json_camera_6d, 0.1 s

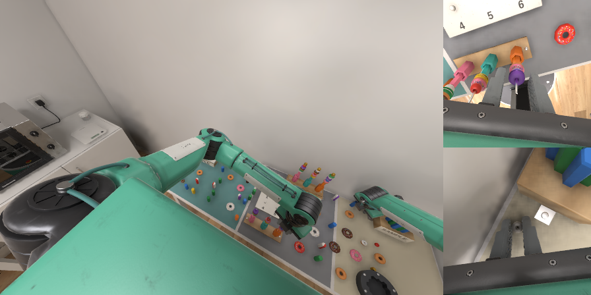R 726 316 754, 47 54 70, 13 74 -66, 15. L 250 318 593, 0 66 75, 54 63 -56, 33. Base. Camera 791, 0 -67 -75
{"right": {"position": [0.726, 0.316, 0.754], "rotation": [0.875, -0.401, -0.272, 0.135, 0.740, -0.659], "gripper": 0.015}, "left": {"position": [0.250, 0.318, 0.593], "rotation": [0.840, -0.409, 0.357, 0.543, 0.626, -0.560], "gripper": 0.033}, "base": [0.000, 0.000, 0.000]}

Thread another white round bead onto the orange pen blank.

{"right": {"position": [0.727, 0.315, 0.754], "rotation": [0.875, -0.402, -0.272, 0.135, 0.740, -0.659], "gripper": 0.009}, "left": {"position": [0.251, 0.317, 0.592], "rotation": [0.840, -0.410, 0.356, 0.543, 0.626, -0.560], "gripper": 0.033}, "base": [0.000, 0.000, 0.000]}
